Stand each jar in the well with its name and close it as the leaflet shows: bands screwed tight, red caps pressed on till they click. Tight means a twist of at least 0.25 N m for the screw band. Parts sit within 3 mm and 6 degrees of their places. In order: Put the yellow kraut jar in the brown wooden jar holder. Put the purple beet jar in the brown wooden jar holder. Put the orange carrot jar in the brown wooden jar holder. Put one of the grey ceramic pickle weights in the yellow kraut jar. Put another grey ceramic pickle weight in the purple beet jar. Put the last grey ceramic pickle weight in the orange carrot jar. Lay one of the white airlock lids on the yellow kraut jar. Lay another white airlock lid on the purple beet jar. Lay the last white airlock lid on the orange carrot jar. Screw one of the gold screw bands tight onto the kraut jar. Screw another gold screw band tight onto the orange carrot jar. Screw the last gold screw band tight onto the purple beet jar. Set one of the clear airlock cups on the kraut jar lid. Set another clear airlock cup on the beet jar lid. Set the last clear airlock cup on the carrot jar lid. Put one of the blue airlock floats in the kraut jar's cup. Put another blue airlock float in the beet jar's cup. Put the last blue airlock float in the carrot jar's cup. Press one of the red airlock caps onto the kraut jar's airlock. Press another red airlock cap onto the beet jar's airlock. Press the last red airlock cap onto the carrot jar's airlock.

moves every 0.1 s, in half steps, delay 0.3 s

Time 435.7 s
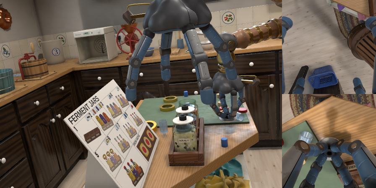C515 R570603521502599511401503488019t500483679i518500678m500521678r480500679e667514541 L513535393500600500477500597195t500610679i610500679m500390679r390500679e609500414

R422414504492500500500
R407434503492500500500
R401460504492500500500m499485492
R402490502494500500500t500508496i489500494m499487493r513501493
R422508501496500502500t500506497i491500496m499489495r511501495
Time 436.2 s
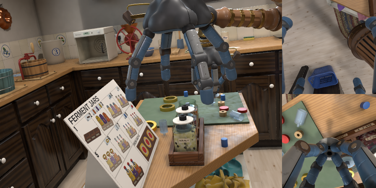C515 R552578521501600505401501489018t500483679i518500678m500521679r480500679e656516538 L513535393500600500477500597195t500610679i610500679m500390679r390500679e609500414

R453514500t500507496i491500495m499488494r512501493
R480514501t500508495i489500494m499487493r514501492
Rt500509495i487500493m499485492r515501492
Rt500510495r515501492
Rm498485492
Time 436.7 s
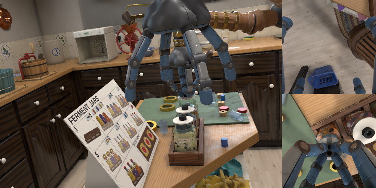C515 R531578521501600501401501489019t500483679i518500678m500521679r480500679e635517534 L512536393500600500477500597195t500610679i610500679m500390679r390500679e609500414

Rt500508496i489500494m498487493r513502493
Rt500506497i491500496m498489495r511502495
hold
R501498499
R501498499
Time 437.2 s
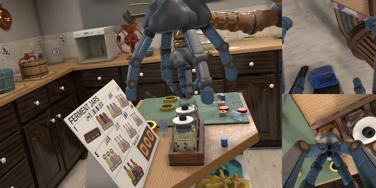C515 R531578521500600501401500489018t500483679i518500678m500521679r480500679e634517534 L513535393500600500477500597195t500610679i610500679m500390679r390500679e609500414

hold
hold
R501504501499500499500
R504510501
R504514501
R504514501
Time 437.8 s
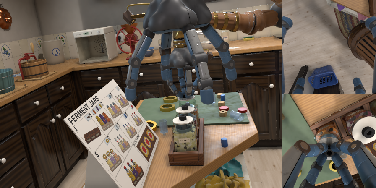C515 R531578521500600501401500489019t500483679i518500679m500522679r480500679e634517534 L513535393500600500477500597195t500610679i610500679m500390679r390500679e609500414

R503508500
R503502500
hold
hold
Rt500505497i493500496m499491495r509501495
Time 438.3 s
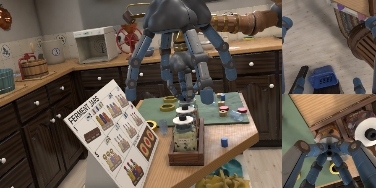C515 R531582521501600500401501489019t500483679i518500679m500522679r480500679e634517534 L513535393500600500477500597195t500610679i610500679m500390679r390500679e609500414

Rt500502500i498500499m500497499r503500499
Rt500499500i501500500m500501500r499500500
Rt500499500i501500500m500501500r499500500
Rt500498499i502500500m500502500r498500500
Rt500498500i502500500m500502500r498500500
Rt500493500i505500500m500506500r494500500
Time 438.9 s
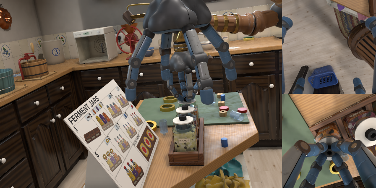C515 R531582521501600500401501489021t500482679i520500679m501523679r479500680e634517534 L513535393500600500477500597195t500610679i610500679m500390679r390500679e609500414

Rt500488500i510500500m499511500r490500500
Rt500484500i515500500m499515500r485500500
Rt500482500i518500500m500518500r483500500
Rt500482500i519500500m500519500r481500500
Rt500482500i520500500m500519500r481500500
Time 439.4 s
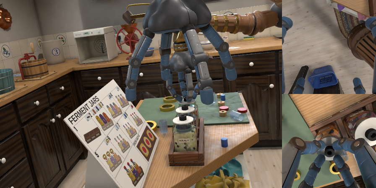C515 R531582522501600500401501489038t500472679i526500679m500530679r472500679e634517534 L513535393500600500477500597195t500610679i610500679m500390679r390500679e609500414

Rt500482500i520500500m500519500r481500500
Rt500487500i515500500m500513500
Rm500506500
hold
R503496500
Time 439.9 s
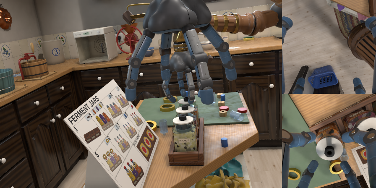C515 R531582521501600500401501489093t500445679i554500679m500557679r445500679e634517534 L513535393500600500477500597195t500610679i610500679m500390679r390500679e609500414

R503484500
R502472504
R495464526
R488464554
R482474584
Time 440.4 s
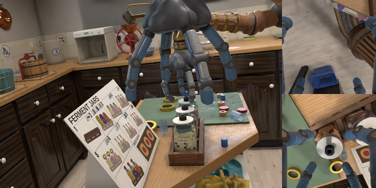C515 R531580522501600500401501489101t500440679i560500679m500561679r440500679e635517534 L513535393500600500477500597195t500610679i610500679m500390679r390500679e609500414

R478492606
R477510613500502500500
R479524611
R478536608
R481546605501500501500
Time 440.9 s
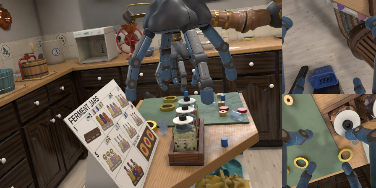C515 R526574542501600500401501489101t500440679i560500679m500561679r440500679e630517535 L513535393500600500477500597195t500610679i610500679m500390679r390500679e609500414

R480552601
R481556600503500503500
R482558598
R482560593
R485562584503500503500
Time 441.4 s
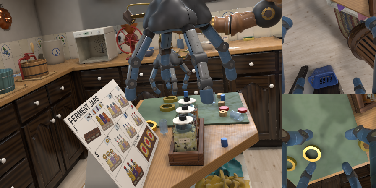C515 R520587572501600499401501489101t500440679i560500679m500561679r440500679e620515539 L513535393500600500477500597195t500610679i610500679m500390679r390500679e609500414

R487558573
R492544547
R497530521
R500514506
hold
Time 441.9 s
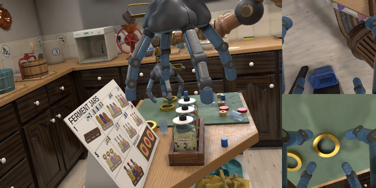C515 R515604595501600498401501489101t500440679i560500679m500561679r440500679e605511546 L513535394500600500477500597195t500610679i610500679m500390679r390500679e609500414

hold
hold
R501516499t500503500i497500500m500497500r504500500
R503532497t500505500i495500500m500495500r506500500
R504530498t500505500i495500500m500495500
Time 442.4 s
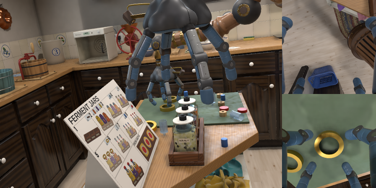C515 R515607597500600500401500489101t500440679i560500679m500561679r440500679e603510547 L513535393500600500477500597195t500610679i610500679m500390679r390500679e609500414

R504520498t500505500i495500500m500495500r506500500
R503508497501498501500t500506500i495500500m500494500r506500500
Rt500505500i495500500m500494500r506500500
Rt500505500i495500500m500494500r506500500
Rt500505500i495500500m500494500r506500500
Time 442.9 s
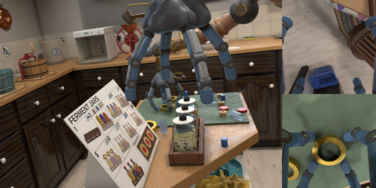C515 R515614597500600500401500489090t500446679i555500679m500555679r447500679e601509548 L513535394500600500477500597195t500610679i610500679m500390679r390500679e609500414

Rt500505500i495500500m500494500r506500500
Rt500505500i495500500m500494500r506500500
Rt500503499i496500499m500496499r505500498
R501496499t500507497i489500496m500489496r511500495
R501484499t500512496i482500494m500483494r518500493
R503468494500496500500t500513495i481500493m500481493r519500493
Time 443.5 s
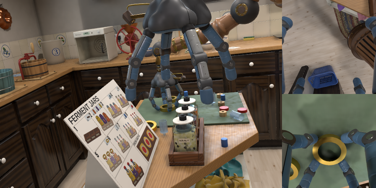C515 R515614597500600500401500488075t500453679i549500679m500548680r454500680e602509548 L513535394500600500477500597195t500610679i610500679m500390679r390500679e609500414

R502454472500480500500i482500494m500482494
R499444445500460500500
R497440424500444500500
R498442411499436499500
R497446407499432499500
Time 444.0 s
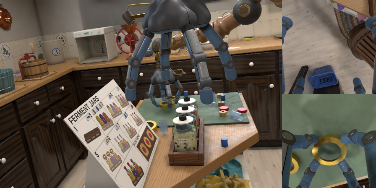C515 R515608594500600500402500481072t500455678i547500678m500546679r455500679e605511546 L513535394500600500477500597195t500610679i610500679m500390679r390500679e609500414

R497448407500430500500
R497452407499432499500
R498454405499432499500
R499456407499430499500
R501458405499430499500
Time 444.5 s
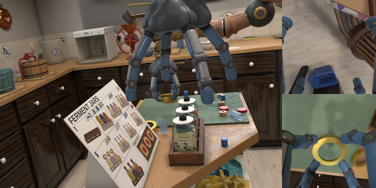C515 R514592571499600501430500429072t500455678i547500678m500546679r455500679e614514540 L513535393500600500477500597195t500610679i610500679m500390679r390500679e609500414

R501460405499432499500
R502464404499432499500
R504468405499432499500
R505472406500432500500
R508476406499432501500
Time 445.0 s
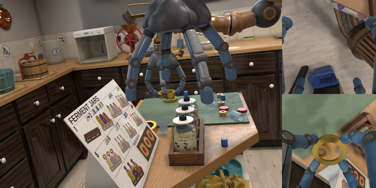C515 R513581545500600500489500401072t500455678i547500678m500546679r455500679e618515536 L513535393500600500477500597195t500610679i610500679m500390679r390500679e609500414

R509480405497434500500
R511484403499434499500
R509488405500432500500
R512492405500432500500
R512494405499434499500
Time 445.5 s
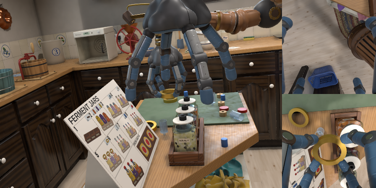C515 R514574519499600500552500415072t500455678i547500678m500546679r455500679e618515533 L513535393500600500477500597195t500610679i610500679m500390679r390500679e609500415

R512498405497434500500
R514502406499432501500
R517506409499434501500
R515510416499442499500
R511514442499460499500
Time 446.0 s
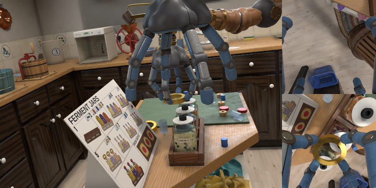C515 R517572492500600500594500465072t500455678i547500678m500546679r455500679e614514529 L513535393500600500477500597195t500610679i610500679m500390679r390500679e609500415

R506516467499476501500
R504508487
hold
hold
hold
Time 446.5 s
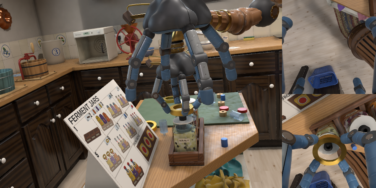C515 R519576473500600501599500511072t500455678i547500678m500546679r455500679e610512525 L513535393500600500477500597195t500610679i610500679m500390679r390500679e609500415

R501500501
hold
hold
hold
hold
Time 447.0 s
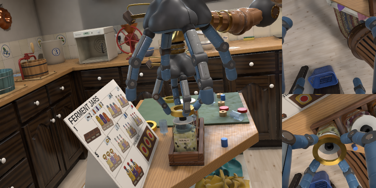C515 R520576473500600500599500512072t500455678i547500678m500546679r455500679e611513525 L513535393500600500477500597195t500610679i610500679m500390679r390500679e609500414

R503508500499498499500
R503520500
R503524500
R503524500
R503520500
R504514501
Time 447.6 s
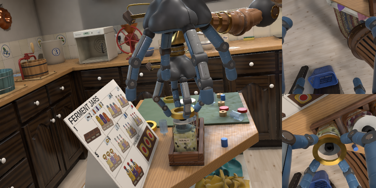C515 R520578472500600499599500512072t500455678i547500678m500546679r455500679e610512525 L513535393500600500477500597195t500610679i610500679m500390679r390500679e609500414

R501506501
R501502501
hold
hold
R503498503500540500500
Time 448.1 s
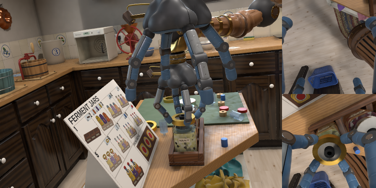C515 R520584472500600499599500512072t500455678i547500678m500546679r455500679e610512525 L513535393500600500477500597195t500610679i610500679m500390679r390500679e609500414

R503500503500580500500
R503500500500594500500t500512496i483502494m500482493r518499494
R503500500500594500500
R503500503500594500500
R504498501500594500500
R503500500501594499500
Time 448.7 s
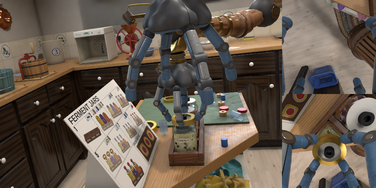C515 R520584472500600499593499464072t500454678i547500678m500546679r455500679e611513524 L513535393500600500477500597195t500610679i610500679m500390679r390500679e609500414

R503500500501594499500
R503498500500594500500
R503498500500594500500
R503500500501594499500
R503500500501592499500
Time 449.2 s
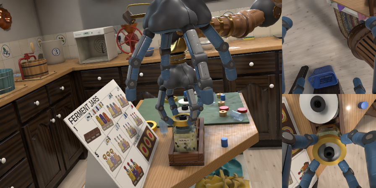C515 R519584472500600500529499404072t500454678i547500678m499546678r455499679e612513523 L513535393500600500477500597195t500610679i610500679m500390679r390500679e609500415

R503498500500592500500
R503498500500594500500
R503500500499594499500i483500495m502482494r518500494
R503498500499594499500
R503498500500594500500
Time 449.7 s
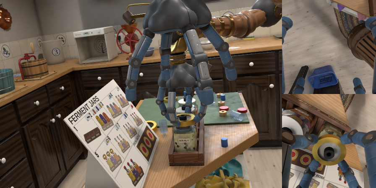C515 R520584473500600500442500418072t500454679i547500678m499546678r455499679e613513522 L513535393500600500477500597195t500610679i610500679m500390679r390500679e609500415

R503500497500594500500
R501500499499594499500
R501498499499592499500
R501500499500592500500
R500500500500594500500
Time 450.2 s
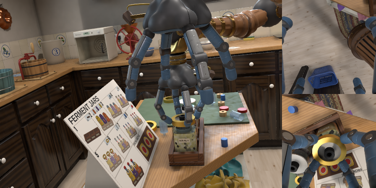C515 R520584473500600500400500496072t500454678i547500678m500546678r455500679e613513520 L513535393500600500477500597195t500610679i610500679m500390679r390500679e609500415

R500498500500594500500
R500498500500594500500
R499500501500594500500
R499500501499594501500
R500498503499594501500
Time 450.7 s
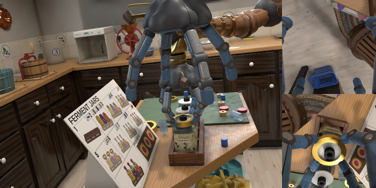C515 R520584472500600500435500576072t500454679i547500678m500546678r455500679e614513519 L513535393500600500477500597195t500610679i610500679m500390679r390500679e609500414

R500498503500594500500
R500500503500594500500
R500500503500594500500
R500500503500582500500
R500498503500546500500
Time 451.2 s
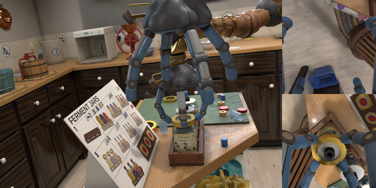C515 R520584472500600500521500598072t500454679i547499678m500546678r455500679e614513518 L513535393500600500477500597195t500610679i610500679m500390679r390500679e609500414

Ri483502494m500483494r518499494
hold
hold
Rt500508498i489501497m501488497r512499497
Rt500502499i497500499m501497499r503500499
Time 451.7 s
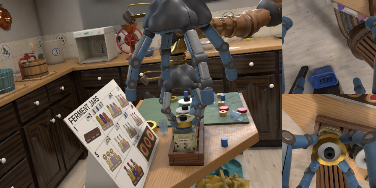C515 R520585472501600499570500571072t500454679i547500678m500546678r455500679e615513517 L513535393500600500477500597195t500610679i610500679m500390679r390500679e609500414

Rt500499500i501500500m501501500r499500500
Rt500499500i502500500m501501500
Rt500498500i502500500m501502500r499500500
Rt500498500i503500500m500502500r499500500
Rt500494500i505500500m500506500r494500499
Rm500505500r493501499
hold
Rr498501500
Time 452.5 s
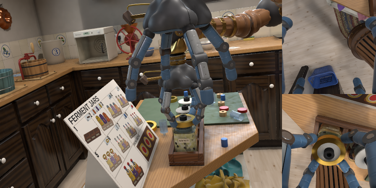C515 R520585472500600499570500571078t500451679i549500678m500549679r451499679e615513517 L513535393500600500477500597195t500610679i610500679m500390679r390500679e609500415

R503494500
R501476501
R500466503501488501500r501500500
R500478503501452501500
R503494503500418500500
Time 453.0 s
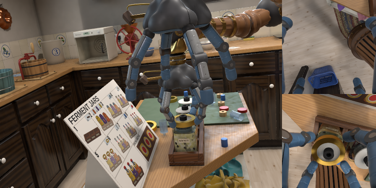C515 R520584472500600499570500572088t500446679i553500678m500554679r445500679e615513517 L513535393500600500477500597195t500610679i610500679m500390679r390500679e609500415

R501498501500406500500
R501498501500406500500
R503498500500406500500
R503498500500406500500
R503498500499404499500
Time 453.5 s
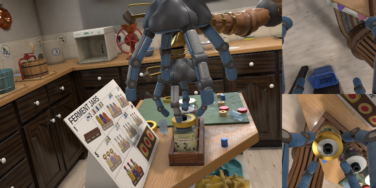C515 R520580473500600500524500597088t500446679i553500678m500554679r446500679e615513518 L513535393500600500477500597195t500610679i610500679m500390679r390500679e609500415

R501500501499404499500
R501500501500406500500
R501498501499406501500
R503498500499406501500
R501498501500406500500
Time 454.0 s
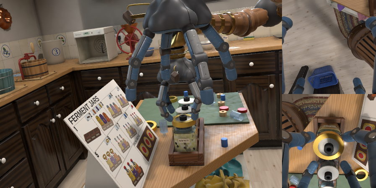C515 R520580473501600500437501577088t500446679i553500678m500554679r446500679e614513519 L513535393500600500477500597195t500610679i610500679m500390679r390500679e609500415

R501498501500406500500
R503498500500406500500
R503500500500406500500
R501498501500406500500
R501498501500406500500
